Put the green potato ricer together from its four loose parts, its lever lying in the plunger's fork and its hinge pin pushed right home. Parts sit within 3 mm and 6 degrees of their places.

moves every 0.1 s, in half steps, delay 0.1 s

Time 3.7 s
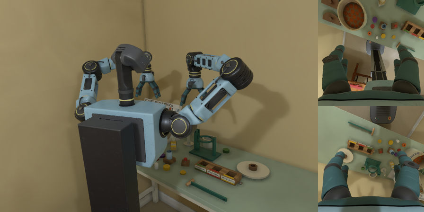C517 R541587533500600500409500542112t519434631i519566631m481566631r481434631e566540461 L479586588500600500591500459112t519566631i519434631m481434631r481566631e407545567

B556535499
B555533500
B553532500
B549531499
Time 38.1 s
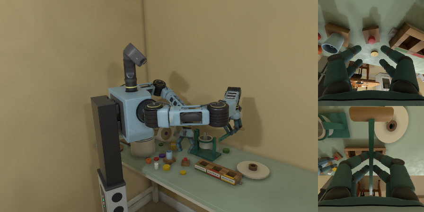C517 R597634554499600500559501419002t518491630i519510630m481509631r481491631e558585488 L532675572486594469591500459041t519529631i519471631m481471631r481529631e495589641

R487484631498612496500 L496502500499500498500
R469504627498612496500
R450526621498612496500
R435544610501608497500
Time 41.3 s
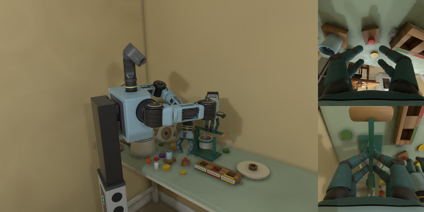C517 R578652592500600500430500429003t518491630i519510630m481509631r481491631e553593520 L532678571486594469591500459033t519525631i519476631m481476630r481524631e495592640

R499508498 L493542486t500501500
R496510497 L494532488500500500500t500495501i500504501m500504501r500496501
L494520492t500494500i500505500m500504500r500495500
R494504497 Lt500493498i500511497m500511497r500489497
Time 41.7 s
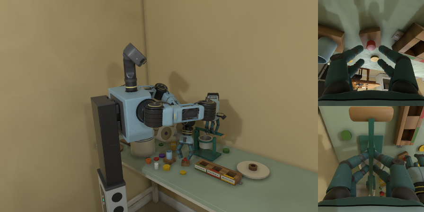C517 R579654592500600500430500429003t518491630i519510630m481509631r481491630e553594520 L531685569485594469591501459028t519522631i519478631m481478631r481522631e497596637

R493500495 Lt500495500i500505500m500505500r500495500
R493500495 Lt500495500i500504500m500504500r500495500
R496502497 Lt500501501i500498501m500502501
R500506500 Lt500502500i500499500m500504501r500496501
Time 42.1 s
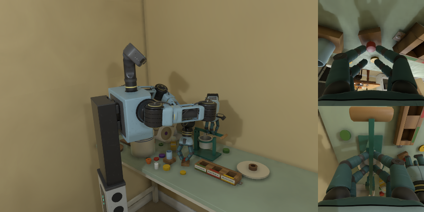C517 R578655592500600500430500429003t518491630i519510630m481509631r481490631e553594519 L531686569486594469591500459019t519517631i519482631m481484631r481515631e497596637

R500512500 Lt500492497i500511496m500509497r500491497
R500516500499498498500 Lt500483493i500523490m500519490r500481490
R498518501 Lt500478490i500531484m500525485r500474484
R498516501499498498500 Lt500482492i500529486m500518490r500482489
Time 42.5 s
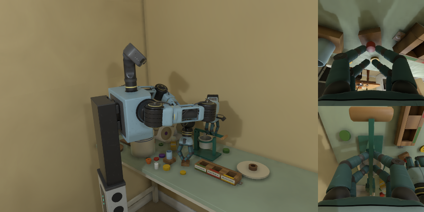C517 R578657592500600500430500429003t518491630i519510630m481509631r481491630e553595520 L531686569486594469591500459016t519515631i519483631m481493628r481507628e497596637

R497510499500498500500 Lm500515491r500485491
R497504499 Lt500483493i500527487m500515492r500485492
hold
Lt500484493m500514492r500486492
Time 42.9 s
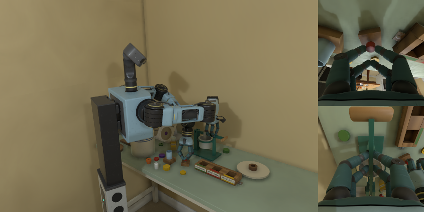C517 R578659592500600500431500428003t518491630i519510630m481509631r481491630e552596520 L531686569486594469591500459015t519515630i519483631m481494627r481505627e497596637

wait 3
Lt500484494i500526488m500514493r500486493
hold
hold
L497488499
L499476498t500485494i500525489m500512493r500488493
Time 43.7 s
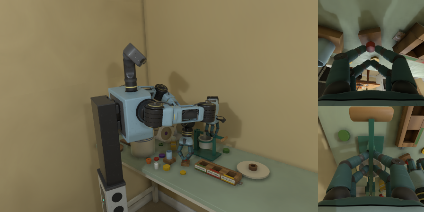C517 R578659592500600500431500428003t518491630i519510630m481509631r481491630e552596520 L531686569486594469591500459015t519515631i519483631m481494627r481505628e497596637

L499460498494502497500i500524489m500512494
L500450496485506492500t500486494i500523490m500511494r500489494
L503444492469514484500
R497498499 L504440487456520476500
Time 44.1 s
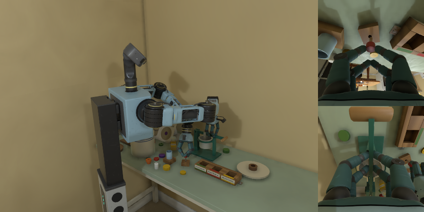C517 R578659592500600500431500428003t518491630i519510630m481509631r481491630e552596520 L531677568488592462590493456016t519515631i519483631m481494628r481505628e494593642

L510428479440522461500
L514416475430522448500
L517410476425514433500
L518408477424506422500
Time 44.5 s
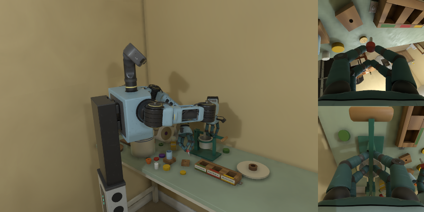C517 R579659592500600500431500428003t518491630i519510630m481509631r481491630e552596520 L534663563504571430576452456016t519515631i519483631m481494628r481505628e481601654

L519414484431490414500
L518424491440476410500
L515438499455458408500
L512452510468442411500
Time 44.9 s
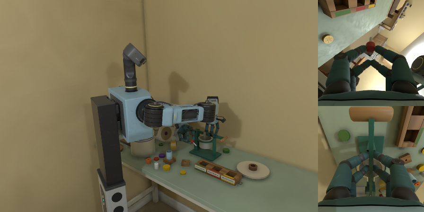C517 R578659592500600500431500428003t518491630i519510630m481509631r481491630e552596520 L538649560539529413540409488016t519515631i519483631m481494628r481505628e461618659

L508470520486424420500
L505488531500412430500e376614429
L501504542514404445500e407590429
L499518550527400461500e435576426
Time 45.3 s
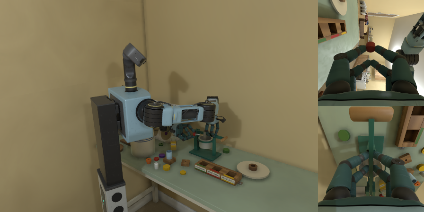C517 R578659592500600499431500428003t518491630i519510630m481509631r481491630e552596520 L541644565577501436503400501016t519515631i519483631m481494628r481505628e445632654

L497532560539398480500
L496546567548398498500
L496558570556404516500
L495562573559410531500
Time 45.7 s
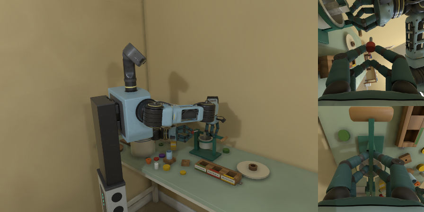C517 R578659592500600500431500428003t518491630i519510630m481509631r481491630e552596521 L542649577599499487496403478016t519515631i519483631m481494628r481505628e436645641

L500498500500498500500
hold
hold
hold
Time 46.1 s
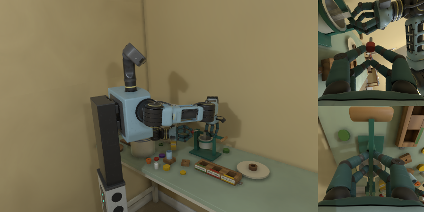C517 R578659592500600499431500428003t518491630i519510630m481509631r481491630e552596521 L542649577599498488496403478016t519515631i519483631m481494628r481505628e436645640

hold
L500494496
L500488496
L498480496m500510494r500490494
L497480499m500509494r500491494
L497488499t500487495
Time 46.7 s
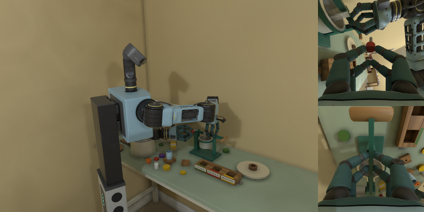C517 R579659592500600500431500428003t518491630i519510630m481509631r481491630e552596521 L542647577599499488496403478016t519515631i519483631m481494627r481505628e436645641

hold
Lm500508495r500492495
hold
Lt500485494i500527487m500511494r500489494e510496506
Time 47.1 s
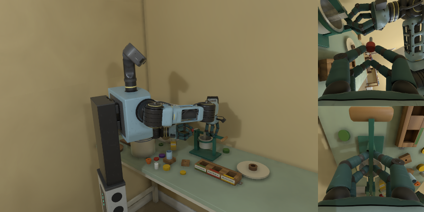C517 R578659592500600499431500428003t518491630i519510630m481509631r481491630e552596521 L542646577599499488496403478016t519515631i519483631m481494626r481505627e437644641

Lt500484493m500513493r500488493e533482524
L499498498i500528486r500487493e555468541
Le571456546
Lm500513493e577450544
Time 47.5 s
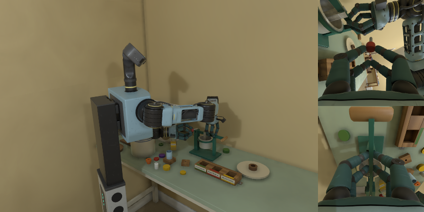C517 R578659592500600499431500428003t518491630i519510630m481509631r481491630e552596521 L542646577599498488496403478015t519515631i519483631m481494626r481505626e444640646

Lr500486493e578444538
Le580442533
Le583438525
Rt500517492i500470481 Le583436518
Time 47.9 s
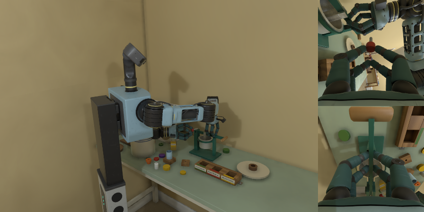C517 R578659592500600499431500428003t518491630i519510630m481509631r481491630e552596521 L542646577599498488495403478015t519515631i519483631m481494626r481505627e458630652

Le586432510
Li500527487m500514494e582432502
Le560448498
hold
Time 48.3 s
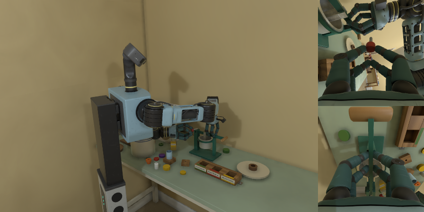C517 R579659592500600499431500428003t518491630i519509630m481509631r481491631e552596521 L542646577599498488495403478015t519515631i519483631m481494627r481505627e471619653

hold
Lt500485494i500526488m500513493r500487493
hold
L497500499
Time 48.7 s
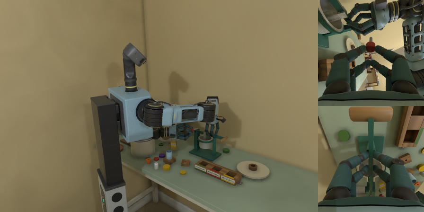C517 R578659592500600499431500428003t518491630i519509630m481509631r481490631e552596520 L542646577599498488496403478015t519515631i519483631m481494627r481505627e473618653

L497502499501498502500t500486495i500525489m500512494r500488494
L495508503505494504500
L493516508511488508500
L490530519518478513500i500523489m500511494r500489494
L488542529526466520500m500510495
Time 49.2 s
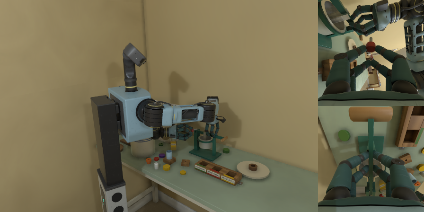C517 R578659592500600499431500428003t518491630i519509630m481509631r481491631e552596521 L541647578600501491499403475016t519515631i519484631m481494627r481505627e473619652

L488554538537452528500t500486495i500522490r500490495
L492562545545444535500t500487495
L498558548547440539500m500509495e532542441
L507548548543446536500
